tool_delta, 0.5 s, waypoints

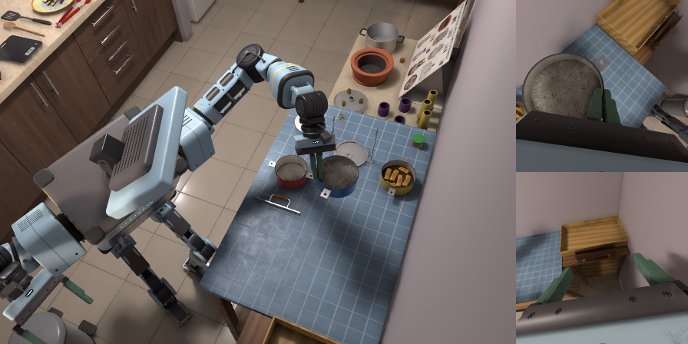R -497 923 260, 68 60 -42, -44 -12 -89, 110. L 86 1051 709, 6 82 -57, -99 -1 -11, 4. Base. Camera 1376, -7 82 57, 100 9 0

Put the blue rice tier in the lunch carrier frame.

R500499500500500500500 L500500499501501501496 B461530595
